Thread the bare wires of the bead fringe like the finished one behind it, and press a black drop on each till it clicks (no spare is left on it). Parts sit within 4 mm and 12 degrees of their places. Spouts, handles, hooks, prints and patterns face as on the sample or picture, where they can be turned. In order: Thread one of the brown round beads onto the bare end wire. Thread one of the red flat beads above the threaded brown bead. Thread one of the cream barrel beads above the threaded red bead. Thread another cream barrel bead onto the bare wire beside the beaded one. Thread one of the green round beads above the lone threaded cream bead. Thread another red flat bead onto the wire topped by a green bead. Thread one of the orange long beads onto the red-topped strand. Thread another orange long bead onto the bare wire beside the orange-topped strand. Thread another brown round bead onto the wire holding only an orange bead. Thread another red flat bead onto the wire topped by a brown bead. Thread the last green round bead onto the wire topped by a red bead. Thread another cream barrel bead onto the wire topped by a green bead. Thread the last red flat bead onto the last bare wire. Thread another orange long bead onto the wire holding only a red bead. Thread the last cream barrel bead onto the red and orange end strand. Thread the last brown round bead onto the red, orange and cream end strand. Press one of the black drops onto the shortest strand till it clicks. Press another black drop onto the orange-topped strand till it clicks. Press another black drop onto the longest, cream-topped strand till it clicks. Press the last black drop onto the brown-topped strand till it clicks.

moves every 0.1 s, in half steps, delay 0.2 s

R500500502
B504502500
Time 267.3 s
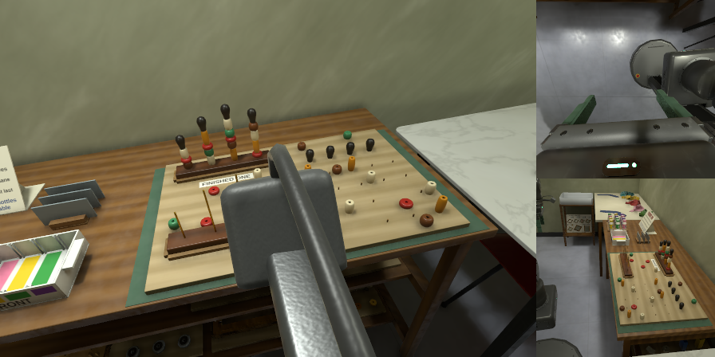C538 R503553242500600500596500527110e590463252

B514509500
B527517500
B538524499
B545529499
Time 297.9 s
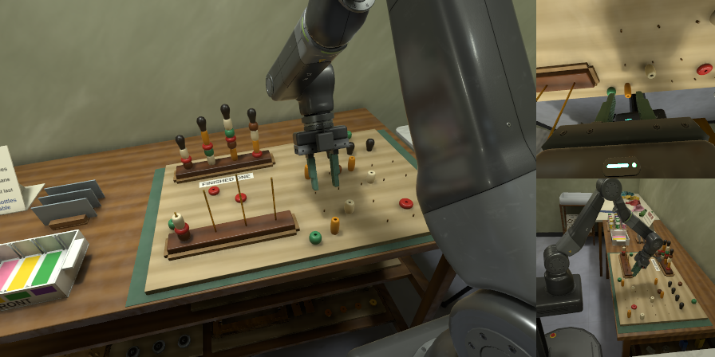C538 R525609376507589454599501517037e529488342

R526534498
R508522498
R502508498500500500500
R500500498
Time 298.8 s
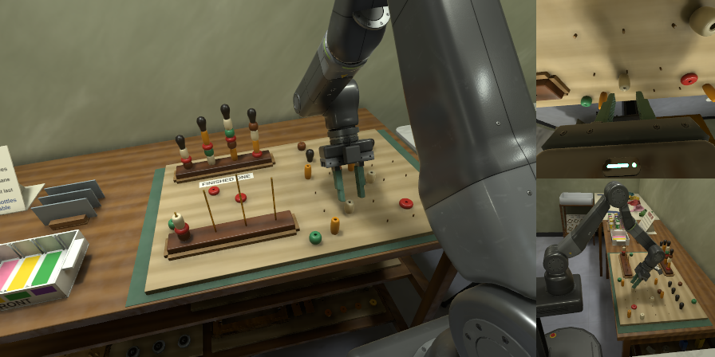C538 R538619377509587451598500518037e533494350

R500536498
R502530498
R502518498
R500508500500500500482
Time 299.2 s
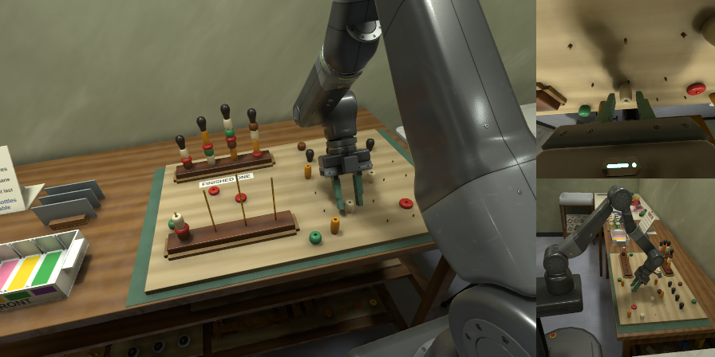C538 R537626376509586450598500518037e531498353

hold
hold
hold
hold
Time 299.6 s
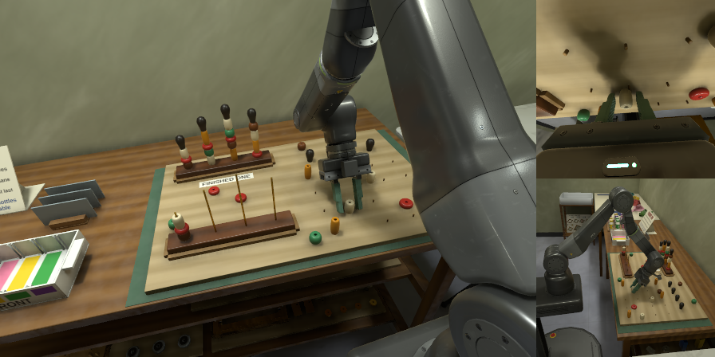C538 R537628377509586450598500518033e531500355

hold
R502498498500500500496
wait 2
R500500498
hold
R500492498
R500478498
R487460499
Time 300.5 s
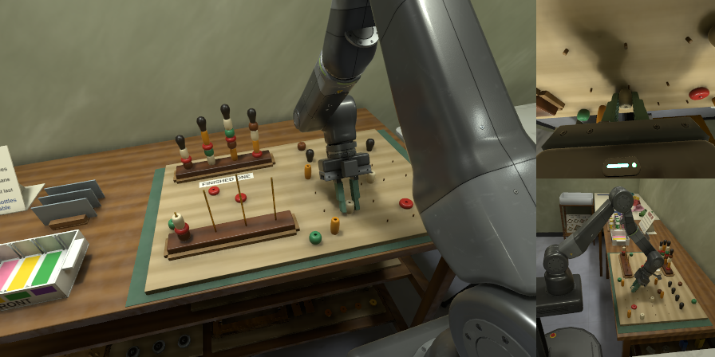C538 R537628377509586450598500518022e531500355

R463446498
R438442496
R421446495
R411454495
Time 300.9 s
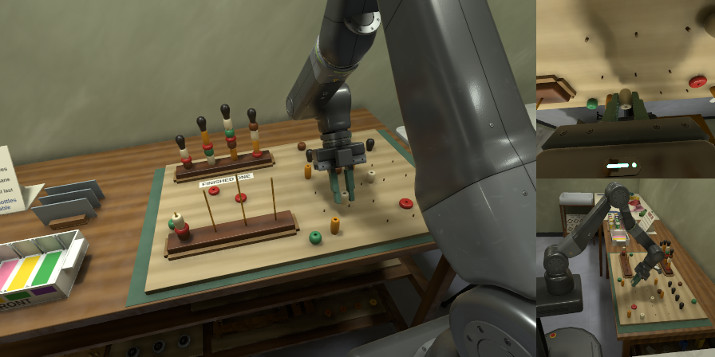C538 R532619376509586451598500518022e530495350

R407458496
R405462495
R405462495
R406462492
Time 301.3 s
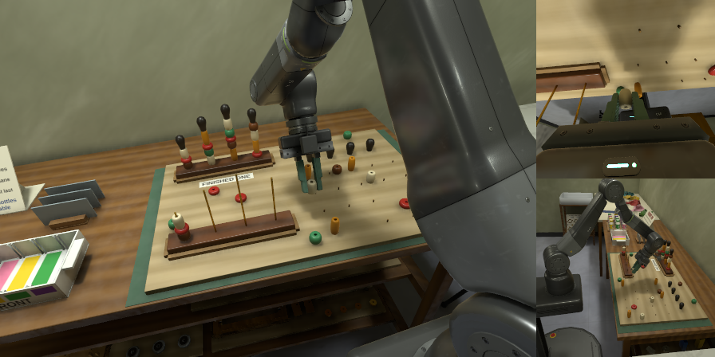C538 R512609376509586451598500518022e522491343

R408462490
R407464486
R406464482
R407464480
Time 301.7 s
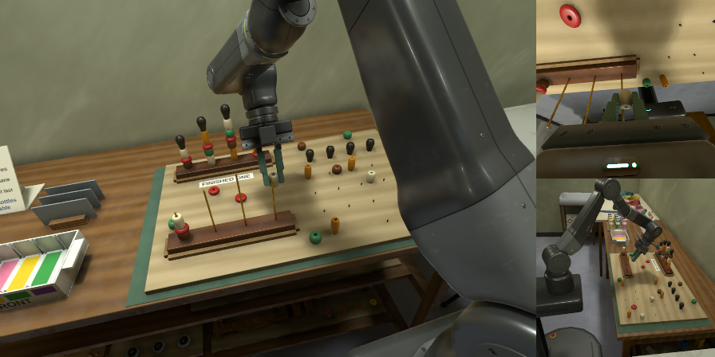C538 R491601375509586451598500518022e514491337

R409462477
R414464472
R422466470
R439474475
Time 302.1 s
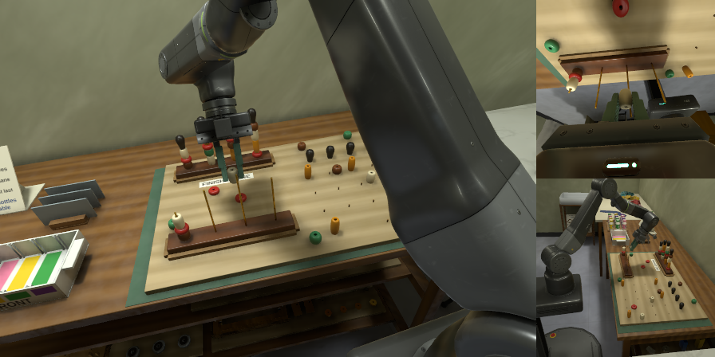C538 R470593370509586451598500518022e506492332

R461482480
R481490490
R495494495
hold
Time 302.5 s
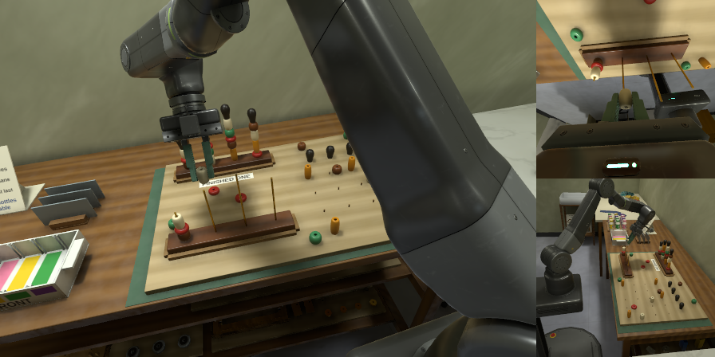C538 R458588366509586450598500518022e501493328

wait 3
R505500487
R509500475502500500500
R507502478
R505504485
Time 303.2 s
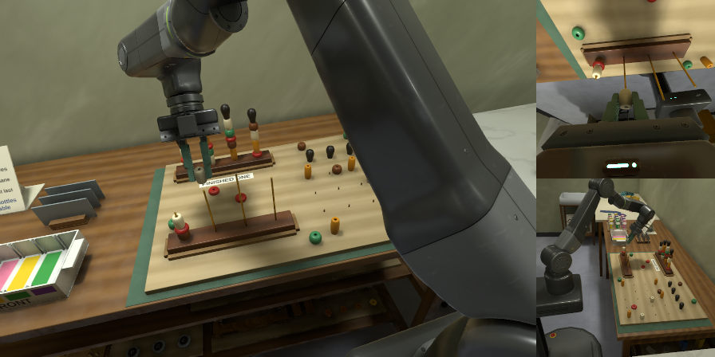C538 R458588364509586450598500518022e501492328

R504508491
R503512495
R502520500
R502530500
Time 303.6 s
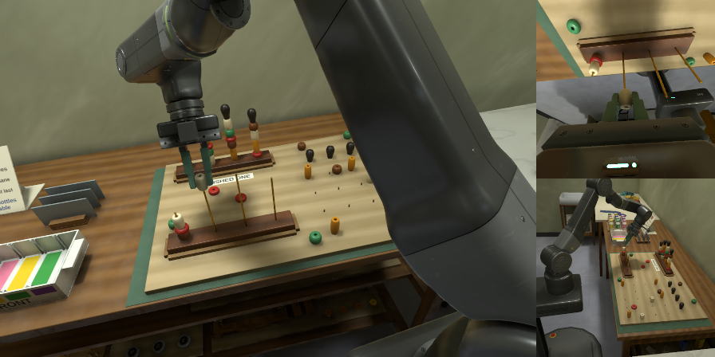C538 R459590361509587451598500518022e501490326

R502550500
R502568498
R502576498
R504578499
